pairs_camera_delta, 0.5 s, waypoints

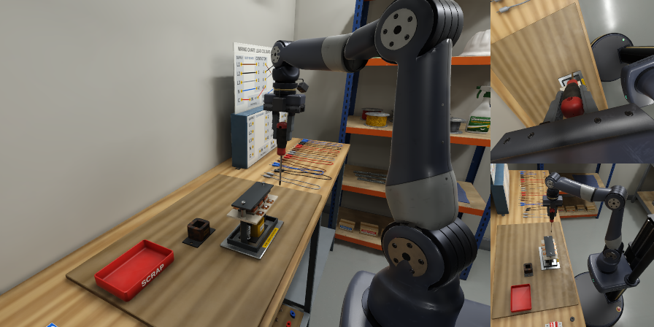R 111 -84 771, 0 94 33, 85 18 -49, 31. Base. Camera 489, -1 -93 -36

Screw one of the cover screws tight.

position x=-58 y=-42 z=-69 rotation rx=+1.5 ry=-25.9 rz=-10.1 grip=-30 | base forward=+0 left=+0 turn_left=+0.0
